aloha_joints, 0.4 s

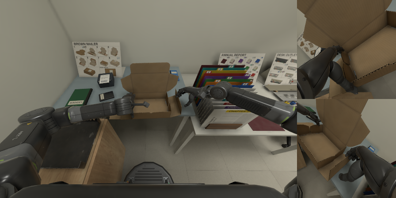R joints 67 65 -81 105 83 -35 13, 479 -215 103, 0 29 -96, 87 47 14, 64, tips 15 7 124, 22 88 126, 3 84 125, -13 87 121, -28 89 109. L joints 60 37 -83 116 19 -84 83, 461 101 62, 14 1 -99, -99 -5 -14, 96, tips 16 27 114, 21 -120 115, 4 -121 116, -13 -122 112, -28 -118 92. Torso joints 373. Base. Head 0 49. Camera 68 -2 587, 66 0 -75, 0 -100 0
[1.054, 0.640, -1.443, 2.031, 0.338, -1.464, 1.448, 1.00, 0.016, 0.027, 0.114, 0.021, -0.120, 0.115, 0.004, -0.121, 0.116, -0.013, -0.122, 0.112, -0.028, -0.118, 0.092, 1.174, 1.126, -1.407, 1.831, 1.446, -0.609, 0.227, 0.66, 0.015, 0.007, 0.124, 0.022, 0.088, 0.126, 0.003, 0.084, 0.125, -0.013, 0.087, 0.121, -0.028, 0.089, 0.109, 0.373, 0.000, 0.000, 0.000, 0.001, 0.851]

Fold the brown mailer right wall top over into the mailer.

[1.051, 0.637, -1.444, 2.008, 0.363, -1.451, 1.438, 0.99, 0.016, 0.027, 0.114, 0.021, -0.121, 0.115, 0.005, -0.112, 0.119, -0.013, -0.122, 0.112, -0.028, -0.118, 0.092, 1.232, 0.966, -1.395, 1.735, 1.564, -0.760, -0.054, 0.68, 0.015, 0.007, 0.124, 0.020, 0.085, 0.125, 0.006, 0.090, 0.126, -0.013, 0.087, 0.121, -0.028, 0.089, 0.109, 0.373, 0.000, 0.000, 0.000, 0.002, 0.850]
